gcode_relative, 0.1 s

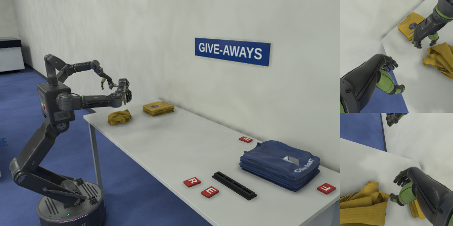R 574 43 133, 1 0 -100, 55 83 0, 34, tips 15 22 124, 21 71 125, 4 72 125, -12 72 122, -28 74 110. L 486 196 243, -14 -1 -99, -99 1 14, 59, tips 15 -10 124, 21 -84 126, 4 -84 125, -13 -84 121, -27 -87 109. Base. Camera -386 -2026 828, 53 78 -34, 82 -57 -3

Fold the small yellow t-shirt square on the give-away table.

T1 G91 G1 X-12.2 Y0.1 Z-3.2 A-0.4 B0.3 C2.8 S27.2
T1 M100 (thumb) 0.1 5.0 -1.0
T1 M100 (index) 0.0 -2.7 -1.0
T2 G91 G1 X0.0 Y0.0 Z0.0 A0.0 B0.0 C0.0 S59.0
